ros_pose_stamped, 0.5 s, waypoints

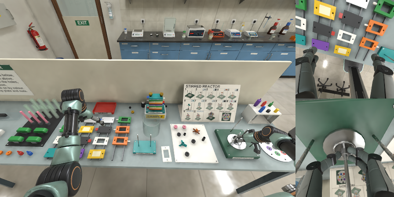R 402 -692 54, 39 -4 -92, 23 97 6, 15, tips 0 -17 144, 12 14 145, -12 15 146. L 603 217 203, 0 0 -100, 0 -100 0, 126, tips 0 75 145, 12 -74 147, -12 -74 147. Base. Head -12 42. Camera 135 -20 795, 72 -16 -67, -21 -98 0
right_pose: {position: {x: 0.4023, y: -0.6916, z: 0.0538}, orientation: {x: 0.121, y: 0.973, z: 0.006, w: 0.198}}
right_gripper: {position: 0.0146}
right_thumb: {thumb_x: 0.0000, thumb_y: -0.0168, thumb_z: 0.1444}
right_index: {index_x: 0.0115, index_y: 0.0144, index_z: 0.1452}
right_middle: {middle_x: -0.0115, middle_y: 0.0153, middle_z: 0.1462}
left_pose: {position: {x: 0.6026, y: 0.2173, z: 0.2027}, orientation: {x: 1.000, y: 0.000, z: 0.002, w: 0.001}}
left_gripper: {position: 0.1261}
left_thumb: {thumb_x: 0.0000, thumb_y: 0.0751, thumb_z: 0.1454}
left_index: {index_x: 0.0115, index_y: -0.0741, index_z: 0.1465}
left_middle: {middle_x: -0.0115, middle_y: -0.0741, middle_z: 0.1465}
base: {forward: 0.0000, left: 0.0000, turn_left: 0.000}
head: {pan: -0.216, tilt: 0.737}

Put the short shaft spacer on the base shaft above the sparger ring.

right_pose: {position: {x: 0.4019, y: -0.6935, z: 0.0538}, orientation: {x: 0.121, y: 0.973, z: 0.005, w: 0.198}}
right_gripper: {position: 0.0221}
right_thumb: {thumb_x: 0.0000, thumb_y: -0.0199, thumb_z: 0.1452}
right_index: {index_x: 0.0115, index_y: 0.0185, index_z: 0.1462}
right_middle: {middle_x: -0.0115, middle_y: 0.0193, middle_z: 0.1462}
left_pose: {position: {x: 0.6025, y: 0.2175, z: 0.2028}, orientation: {x: 1.000, y: 0.000, z: -0.001, w: -0.001}}
base: {forward: 0.0001, left: 0.0001, turn_left: 0.000}
